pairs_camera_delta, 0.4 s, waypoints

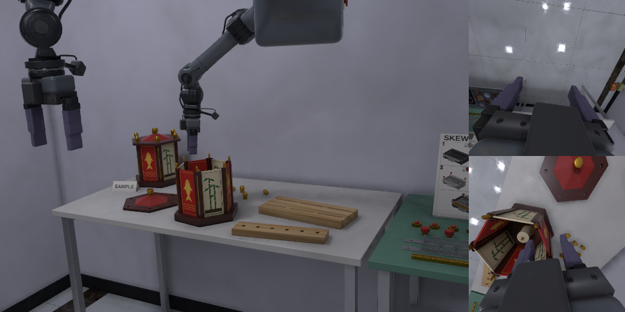R -161 -25 1883, -2 98 22, -21 -22 95, 52. L -338 -28 938, 5 97 23, -84 -8 54, 94. Base. Camera 628, -5 -97 -23

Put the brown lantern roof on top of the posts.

R: position x=-65 y=-29 z=+20 rotation rx=+2.4 ry=+24.9 rz=+23.3 | L: position x=+0 y=+0 z=+0 rotation rx=-0.1 ry=+0.0 rz=+0.0 | base forward=+0 left=+0 turn_left=+0.0
